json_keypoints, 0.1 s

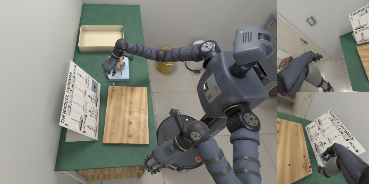R 651 -248 168, 5 6 -100, 76 64 8, 16, tips 15 25 124, 15 69 125, 6 43 74, -10 40 66, -22 39 59. L 462 316 349, 0 0 -100, -92 -38 0, 96, tips 15 12 123, 21 -106 124, 4 -106 125, -13 -107 122, -28 -104 102. Base. Camera 619 469 1090, -12 -53 -84, -99 11 7
{"right": {"points": [645.8, -255.4, 287.6, 637.4, -259.3, 166.6, 665.0, -236.3, 169.3], "thumb": [15.2, 24.9, 124.5], "index": [15.4, 68.7, 125.2], "middle": [5.9, 43.3, 73.9], "ring": [-9.7, 40.0, 65.7], "little": [-21.6, 39.5, 59.2]}, "left": {"points": [462.7, 316.3, 469.2, 408.8, 293.8, 349.4, 516.1, 337.9, 349.0], "thumb": [15.1, 12.0, 123.1], "index": [21.1, -105.7, 124.2], "middle": [4.0, -106.2, 125.3], "ring": [-12.5, -106.9, 121.5], "little": [-28.1, -104.4, 102.2]}, "base": [0.0, 0.0, 0.000]}

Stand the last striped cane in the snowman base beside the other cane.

{"right": {"points": [634.5, -244.1, 255.2, 625.9, -246.3, 134.2, 653.4, -223.4, 137.2], "thumb": [15.3, 24.9, 124.4], "index": [15.3, 68.9, 125.1], "middle": [5.8, 43.4, 73.8], "ring": [-9.7, 40.1, 65.2], "little": [-21.5, 39.5, 59.2]}, "left": {"points": [462.2, 316.0, 469.3, 408.4, 293.5, 349.5, 515.7, 337.6, 349.2]}, "base": [0.0, -0.1, 0.000]}
